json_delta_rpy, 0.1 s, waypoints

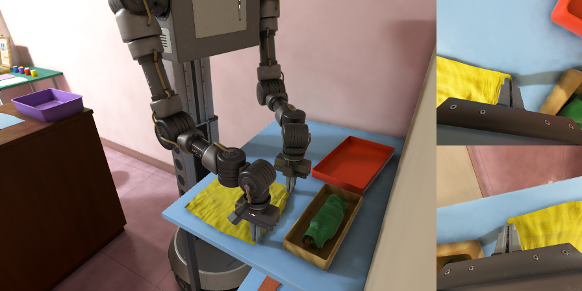R 485 -209 13, 0 0 -100, -96 -27 0, 2. L 414 34 13, 0 -1 -100, 96 27 0, 2. Base. Camera 860 -604 623, -69 53 -49, 63 77 -7

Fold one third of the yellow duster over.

{"right": {"position": {"x": -8.2, "y": -3.0, "z": 6.9}, "rotation": {"roll": 0.2, "pitch": 0.4, "yaw": -0.5}, "grip": 0.05}, "left": {"position": {"x": -6.9, "y": -1.2, "z": 6.4}, "rotation": {"roll": 0.4, "pitch": 0.3, "yaw": 0.0}, "grip": 0.00}, "base": {"forward": -0.2, "left": 0.0, "turn_left": 0.0}}
